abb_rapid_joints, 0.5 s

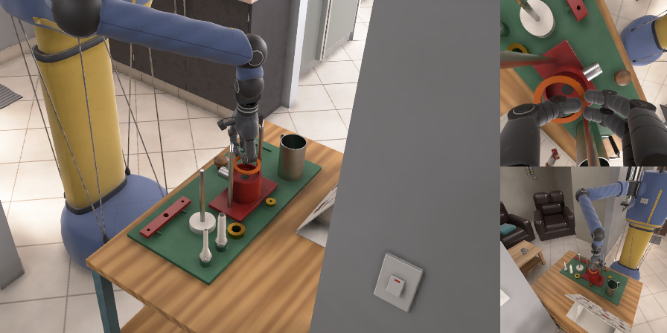R joints 92 31 -110 85 -71 9 -1, 833 -182 1015, -7 6 -100, -82 57 9, 2, tips 0 -14 159, 15 10 160, -15 10 160. Torso joints 896. Base. Camera 1561 -1261 2030, -42 65 -63, 82 58 5
MoveAbsJ [92.4,30.9,-110.0,85.2,-71.2,8.6,-0.6], vmax, fine, tool0;
g_MoveTo 1.9;
Set_thumb [0.0,-14.1,158.6];
Set_index [15.2,10.3,160.4];
Set_middle [-15.2,10.3,160.3];
Set_torso [896.1];
Set_base [0.0,0.0,0.0];

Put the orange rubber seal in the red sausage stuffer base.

MoveAbsJ [92.3,28.9,-113.5,77.8,-69.9,22.1,-5.8], vmax, fine, tool0;
g_MoveTo 0.0;
Set_thumb [0.0,-10.9,156.5];
Set_index [15.2,7.4,159.0];
Set_middle [-15.2,7.4,159.0];
Set_torso [892.5];
